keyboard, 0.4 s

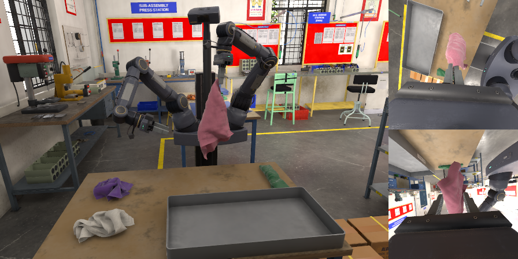R -145 380 1134, 92 40 8, -8 0 100, 50. L 115 158 1158, -12 98 -16, -30 11 95, 2. Base. Camera 665, -1 32 95, 100 3 0

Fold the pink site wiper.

R> d12 f9 w11 e1 l3 x4 L> a3 f1 s7 i1 q13 j1 x2
